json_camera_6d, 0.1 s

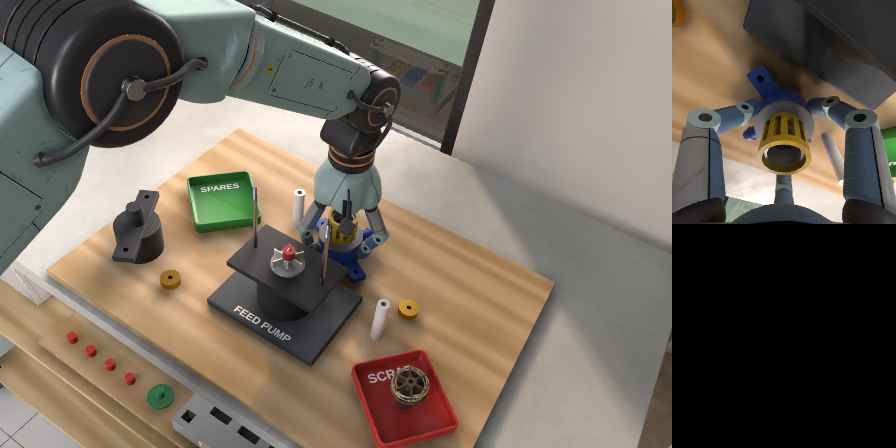R 7 22 895, -8 70 71, -84 -43 33, 58, tips 0 -37 146, 33 19 146, -32 18 146. Camera 689, 9 -70 -71
{"arm": {"position": [0.007, 0.022, 0.895], "rotation": [-0.534, 0.572, -0.623, -0.841, -0.431, 0.326], "gripper": 0.058, "thumb": [0.000, -0.037, 0.146], "index": [0.033, 0.019, 0.146], "middle": [-0.032, 0.018, 0.146]}}

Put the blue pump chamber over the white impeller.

{"arm": {"position": [0.008, 0.013, 0.887], "rotation": [-0.534, 0.572, -0.622, -0.841, -0.431, 0.326], "gripper": 0.044, "thumb": [0.000, -0.026, 0.143], "index": [0.019, 0.011, 0.142], "middle": [-0.019, 0.011, 0.142]}}
